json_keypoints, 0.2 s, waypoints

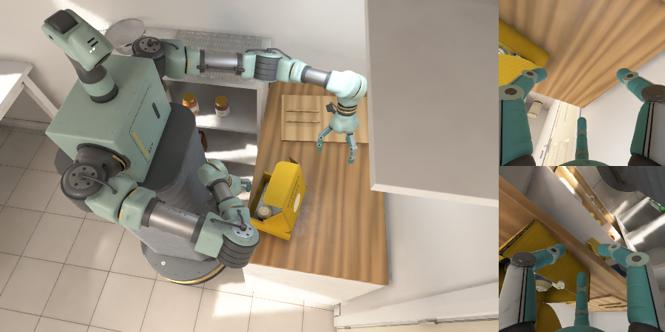R 345 -11 56, 29 15 -95, -29 96 6, 56, tips 0 -36 147, 31 18 147, -31 18 147. L 675 161 201, 10 -31 -95, 49 84 -22, 115, tips 0 66 147, 57 -33 147, -57 -33 147. Base. Camera 477 -448 1099, -10 48 -87, 99 17 -2
{"right": {"points": [310.1, -28.2, 169.3, 355.7, -46.8, 53.5, 333.8, 25.4, 58.0], "thumb": [0.0, -36.0, 146.9], "index": [31.0, 17.8, 146.5], "middle": [-31.0, 17.6, 146.7]}, "left": {"points": [662.4, 197.7, 314.8, 708.2, 217.9, 186.4, 641.2, 104.0, 216.1], "thumb": [0.0, 65.8, 146.8], "index": [57.3, -32.8, 146.8], "middle": [-56.7, -32.6, 146.8]}, "base": [0.0, 0.0, 0.000]}

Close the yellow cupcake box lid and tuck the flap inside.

{"right": {"points": [310.7, -30.5, 169.1, 356.3, -49.3, 53.3, 334.4, 23.1, 57.8], "thumb": [0.0, -36.1, 146.9], "index": [31.0, 18.0, 146.4], "middle": [-31.1, 17.7, 146.6]}, "left": {"points": [662.6, 197.2, 315.1, 708.5, 217.6, 186.6, 641.3, 103.3, 216.4], "thumb": [0.0, 65.7, 146.8], "index": [57.3, -33.4, 146.7], "middle": [-56.9, -32.6, 146.8]}, "base": [-0.1, -0.1, 0.000]}
